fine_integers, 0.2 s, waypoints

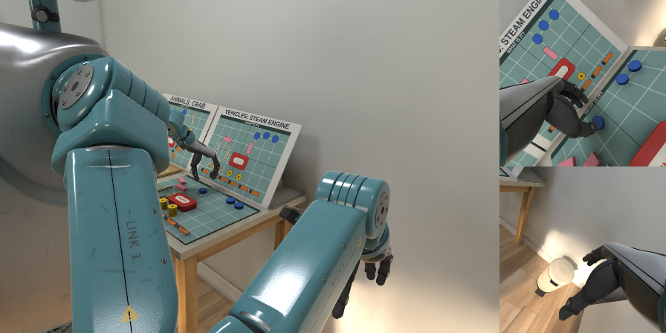R 350 -444 884, 0 0 -100, 100 0 0, 96, tips 15 -12 123, 21 106 124, 4 106 125. L 571 242 810, 0 0 -100, -97 23 0, 42, tips 15 -18 124, 24 -75 125, 6 -76 125. Base. Camera -80 -613 1242, 67 66 -34, 71 -70 4
35042,-44415,88449,22196,22205,23,9600,1504,-1193,12311,2122,10563,12425,405,10616,12531,57110,24169,80989,-19522,24607,-10,4245,1491,-1808,12401,2411,-7532,12521,649,-7575,12523,0,0,0

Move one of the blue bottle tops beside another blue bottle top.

35132,-44455,88393,22198,22223,-16,9600,1501,-1190,12311,2123,10560,12426,403,10614,12531,57014,25086,80974,-19497,24655,18,4262,1505,-1834,12402,2409,-7539,12519,646,-7533,12517,-16,28,2
